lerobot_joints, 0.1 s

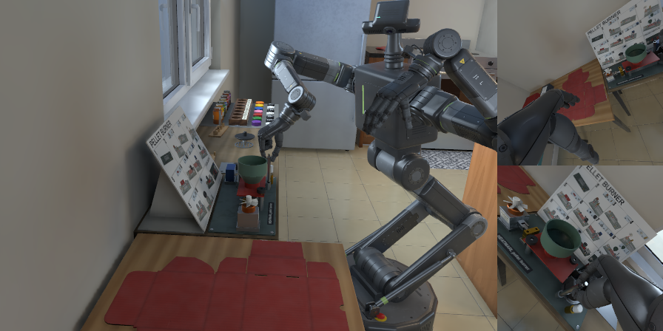R joints 115 11 -110 105 64 -77 106, 492 27 119, 1 0 -100, 100 -9 1, 0, tips 16 37 124, 16 59 125, 6 45 62, -10 43 56, -22 42 51. L joints -39 84 97 121 96 -101 25, 328 429 333, 0 0 -100, -100 0 0, 96, tips 15 12 123, 21 -106 124, 4 -106 125, -13 -107 122, -28 -104 102. Torso joints 201. Base. Camera 962 1341 630, -27 -89 -36, -96 28 2
{"right_j1.pos": 114.8, "right_j2.pos": 10.8, "right_j3.pos": -109.8, "right_j4.pos": 105.5, "right_j5.pos": 64.0, "right_j6.pos": -77.2, "right_j7.pos": 105.9, "right_grip.pos": 0, "right_thumb_x.pos": 15.5, "right_thumb_y.pos": 36.8, "right_thumb_z.pos": 124.3, "right_index_x.pos": 16.2, "right_index_y.pos": 58.7, "right_index_z.pos": 125.4, "right_middle_x.pos": 6.4, "right_middle_y.pos": 45.1, "right_middle_z.pos": 62.3, "right_ring_x.pos": -10.3, "right_ring_y.pos": 43.0, "right_ring_z.pos": 55.8, "right_little_x.pos": -21.9, "right_little_y.pos": 41.6, "right_little_z.pos": 50.8, "left_j1.pos": -39.4, "left_j2.pos": 84.1, "left_j3.pos": 96.6, "left_j4.pos": 120.8, "left_j5.pos": 95.9, "left_j6.pos": -100.9, "left_j7.pos": 25.5, "left_grip.pos": 100, "left_thumb_x.pos": 15.0, "left_thumb_y.pos": 12.0, "left_thumb_z.pos": 123.1, "left_index_x.pos": 21.1, "left_index_y.pos": -105.6, "left_index_z.pos": 124.2, "left_middle_x.pos": 4.0, "left_middle_y.pos": -106.2, "left_middle_z.pos": 125.3, "left_ring_x.pos": -12.6, "left_ring_y.pos": -106.9, "left_ring_z.pos": 121.5, "left_little_x.pos": -28.2, "left_little_y.pos": -104.4, "left_little_z.pos": 102.2, "t1.pos": 201.0, "forward.pos": 0.0, "left.pos": 0.0, "turn_left.pos": 0.0}

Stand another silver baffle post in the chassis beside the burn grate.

{"right_j1.pos": 114.3, "right_j2.pos": 10.8, "right_j3.pos": -110.1, "right_j4.pos": 105.5, "right_j5.pos": 63.4, "right_j6.pos": -77.1, "right_j7.pos": 106.3, "right_grip.pos": 0, "right_thumb_x.pos": 16.5, "right_thumb_y.pos": 47.7, "right_thumb_z.pos": 120.6, "right_index_x.pos": 17.8, "right_index_y.pos": 47.4, "right_index_z.pos": 121.6, "right_middle_x.pos": 6.4, "right_middle_y.pos": 45.1, "right_middle_z.pos": 62.2, "right_ring_x.pos": -10.6, "right_ring_y.pos": 42.4, "right_ring_z.pos": 56.2, "right_little_x.pos": -21.5, "right_little_y.pos": 41.6, "right_little_z.pos": 50.9, "left_j1.pos": -39.4, "left_j2.pos": 84.1, "left_j3.pos": 96.6, "left_j4.pos": 120.8, "left_j5.pos": 95.9, "left_j6.pos": -100.9, "left_j7.pos": 25.5, "left_grip.pos": 100, "left_thumb_x.pos": 15.0, "left_thumb_y.pos": 12.0, "left_thumb_z.pos": 123.1, "left_index_x.pos": 21.1, "left_index_y.pos": -105.6, "left_index_z.pos": 124.2, "left_middle_x.pos": 4.0, "left_middle_y.pos": -106.2, "left_middle_z.pos": 125.3, "left_ring_x.pos": -12.6, "left_ring_y.pos": -106.9, "left_ring_z.pos": 121.5, "left_little_x.pos": -28.2, "left_little_y.pos": -104.4, "left_little_z.pos": 102.2, "t1.pos": 201.0, "forward.pos": 0.0, "left.pos": 0.1, "turn_left.pos": 0.0}
